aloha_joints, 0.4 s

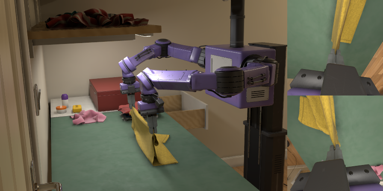R joints 110 59 64 106 -49 -99 -14, 479 -277 933, -7 0 -100, 100 -5 -7, 4. L joints 94 38 84 97 -50 -106 -1, 501 135 934, -7 0 -100, -100 5 7, 5. Torso joints 735. Base. Camera 921 1479 1398, -27 -94 -22, -96 28 -4
[1.638, 0.670, 1.462, 1.690, -0.879, -1.859, -0.016, 0.05, 1.923, 1.034, 1.122, 1.843, -0.861, -1.727, -0.245, 0.04, 0.735, 0.000, 0.000, 0.000]

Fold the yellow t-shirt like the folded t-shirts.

[1.521, 0.518, 1.450, 1.375, -0.961, -1.784, -0.215, 0.07, 1.760, 0.858, 1.123, 1.549, -0.900, -1.604, -0.419, 0.06, 0.735, 0.000, 0.000, -0.001]
